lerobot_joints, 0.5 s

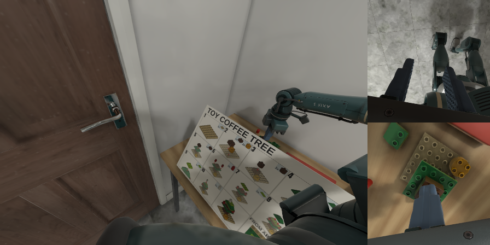R joints 95 85 -114 87 -89 72 -55, 380 -549 87, 0 -1 -100, -84 55 0, 0. L joints 159 57 -110 107 -42 116 51, 283 270 500, 0 -1 -100, -7 -100 1, 42. Torso joints 377. Base. Camera 107 -30 554, 71 -28 -65, -37 -93 0
{"right_j1.pos": 95.2, "right_j2.pos": 84.8, "right_j3.pos": -113.7, "right_j4.pos": 86.6, "right_j5.pos": -88.6, "right_j6.pos": 71.7, "right_j7.pos": -55.1, "right_grip.pos": 0, "left_j1.pos": 159.3, "left_j2.pos": 56.8, "left_j3.pos": -110.1, "left_j4.pos": 106.9, "left_j5.pos": -41.7, "left_j6.pos": 115.5, "left_j7.pos": 51.1, "left_grip.pos": 38, "t1.pos": 377.0, "forward.pos": 0.0, "left.pos": 0.0, "turn_left.pos": 0.0}

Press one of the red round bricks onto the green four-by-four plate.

{"right_j1.pos": 95.2, "right_j2.pos": 85.0, "right_j3.pos": -113.4, "right_j4.pos": 87.0, "right_j5.pos": -88.6, "right_j6.pos": 72.1, "right_j7.pos": -55.0, "right_grip.pos": 0, "left_j1.pos": 159.3, "left_j2.pos": 56.7, "left_j3.pos": -110.1, "left_j4.pos": 106.8, "left_j5.pos": -41.6, "left_j6.pos": 115.6, "left_j7.pos": 51.0, "left_grip.pos": 38, "t1.pos": 376.4, "forward.pos": -0.1, "left.pos": 0.0, "turn_left.pos": 0.0}
